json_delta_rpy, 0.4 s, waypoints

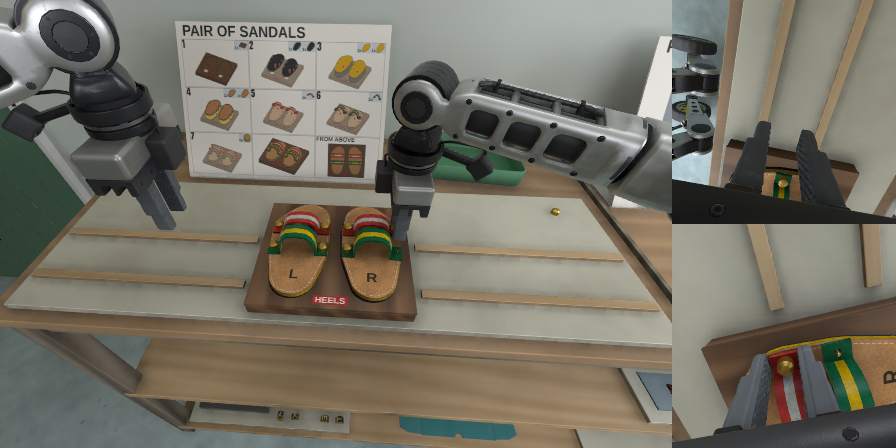R 468 -78 66, 0 0 -100, -100 2 0, 24. L 400 235 147, 0 0 -100, 100 0 0, 24. Base. Head 3 46. Camera 121 4 425, 69 4 -72, 5 -100 0

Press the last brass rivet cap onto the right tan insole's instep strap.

{"right": {"position": {"x": -0.1, "y": -1.1, "z": 8.9}, "rotation": {"roll": 0.0, "pitch": 0.0, "yaw": -0.2}}, "left": {"position": {"x": -0.2, "y": -0.2, "z": -0.2}}, "base": {"forward": -0.2, "left": -0.1, "turn_left": 0.0}, "head": {"pan": -0.1, "tilt": -0.1}}
